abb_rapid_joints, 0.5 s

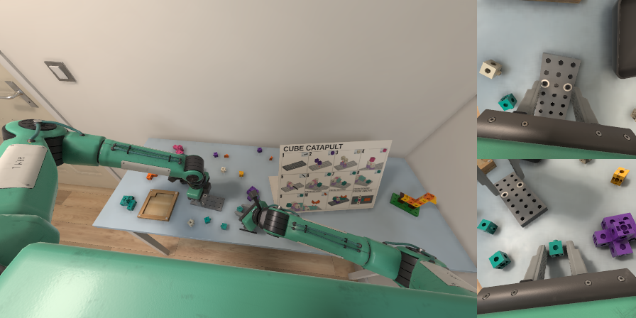R joints 28 32 -77 116 12 -50 33, 428 30 797, 43 57 -70, 79 -61 -1, 32. L joints 79 44 -116 114 67 -64 -20, 460 200 815, 1 1 -100, 99 -13 0, 49. Torso joints 702. Base. Head 6 50. Camera 131 9 1488, 64 7 -77, 11 -99 0
T_ROB_R: MoveAbsJ [28.4,32.1,-76.9,115.7,12.2,-49.8,32.9], vmax, fine, tool0;
T_ROB_R: g_MoveTo 31.9;
T_ROB_L: MoveAbsJ [79.2,43.6,-115.9,113.6,66.7,-64.3,-20.1], vmax, fine, tool0;
T_ROB_L: g_MoveTo 48.9;
Set_torso [701.8];
Set_base [0.0,0.0,0.0];
Set_head [6.2,50.0];

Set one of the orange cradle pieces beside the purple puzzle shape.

T_ROB_R: MoveAbsJ [28.4,33.2,-76.6,117.7,12.5,-50.8,33.0], vmax, fine, tool0;
T_ROB_R: g_MoveTo 32.1;
T_ROB_L: MoveAbsJ [81.1,42.1,-115.6,113.7,66.1,-66.3,-21.6], vmax, fine, tool0;
T_ROB_L: g_MoveTo 31.7;
Set_base [0.1,0.1,0.0];
